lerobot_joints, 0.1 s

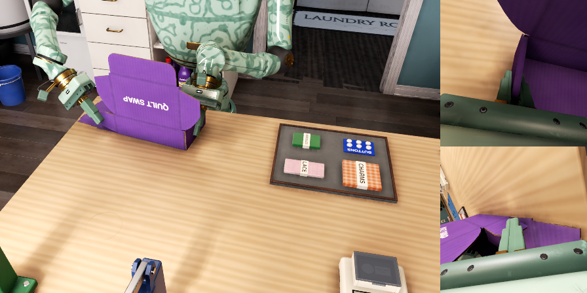R joints 45 51 -58 91 111 -53 43, 511 -194 916, 28 68 -67, -12 -67 -73, 0. L joints 21 10 -37 108 25 -94 59, 500 79 908, 65 -10 -76, -16 -99 -1, 9. Torso joints 388. Base. Camera 1378 325 1588, -76 -15 -63, -20 98 1
{"right_j1.pos": 45.1, "right_j2.pos": 51.2, "right_j3.pos": -57.8, "right_j4.pos": 90.6, "right_j5.pos": 111.3, "right_j6.pos": -52.7, "right_j7.pos": 43.1, "right_grip.pos": 0, "left_j1.pos": 20.5, "left_j2.pos": 10.1, "left_j3.pos": -37.4, "left_j4.pos": 108.1, "left_j5.pos": 25.4, "left_j6.pos": -94.3, "left_j7.pos": 59.3, "left_grip.pos": 8, "t1.pos": 387.9, "forward.pos": 0.0, "left.pos": 0.0, "turn_left.pos": 0.0}

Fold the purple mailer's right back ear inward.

{"right_j1.pos": 42.6, "right_j2.pos": 55.2, "right_j3.pos": -60.4, "right_j4.pos": 102.0, "right_j5.pos": 93.4, "right_j6.pos": -43.6, "right_j7.pos": 56.1, "right_grip.pos": 0, "left_j1.pos": 20.4, "left_j2.pos": 10.5, "left_j3.pos": -37.7, "left_j4.pos": 107.6, "left_j5.pos": 24.7, "left_j6.pos": -93.3, "left_j7.pos": 59.2, "left_grip.pos": 6, "t1.pos": 387.7, "forward.pos": 0.0, "left.pos": 0.0, "turn_left.pos": 0.0}
